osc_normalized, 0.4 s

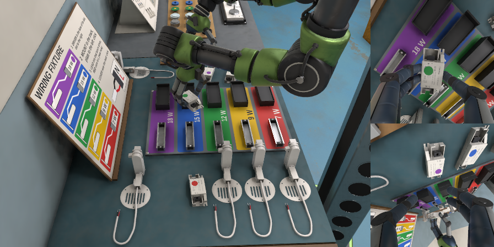R 475 -190 94, -24 60 -76, -97 -13 20, 57, tips 0 -38 145, 12 37 146, -12 37 146. L 434 68 105, 8 -6 -99, -58 -81 0, 33, tips 0 25 144, 12 -25 147, -12 -25 147. Base. Camera 167 840 764, 25 -68 -69, -95 -32 -3

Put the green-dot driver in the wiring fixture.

[0.000, -0.004, 0.001, 0.000, 0.000, 0.000, 0.08, 0.000, 0.000, 0.000, 0.000, 0.000, 0.000, 0.000, 0.000, 0.000, -0.206, -0.539, -0.133, -0.025, -0.031, -0.662, 0.71, 0.000, 0.000, 0.000, 0.000, 0.000, 0.000, 0.000, 0.000, 0.000, 0.000, 0.000, 0.000]
